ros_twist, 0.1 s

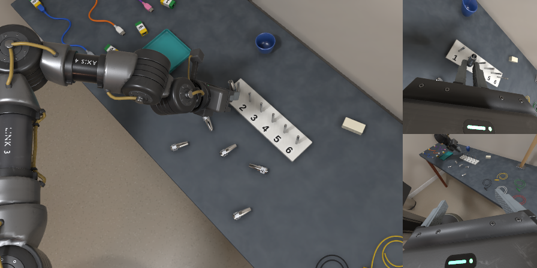R 497 -35 323, -4 86 -50, 100 8 5, 110. L 382 696 98, 50 38 -77, 84 -44 32, 15. Camera 444 253 1038, -13 34 -93, 99 5 -12

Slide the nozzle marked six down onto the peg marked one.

right_twist: {linear: {x: 0.000, y: 0.000, z: 0.000}, angular: {x: 0.00, y: 0.00, z: 0.00}}
right_gripper: {position: 0.110}
left_twist: {linear: {x: 0.020, y: 0.063, z: -0.010}, angular: {x: 0.67, y: 0.28, z: 0.03}}
left_gripper: {position: 0.009}
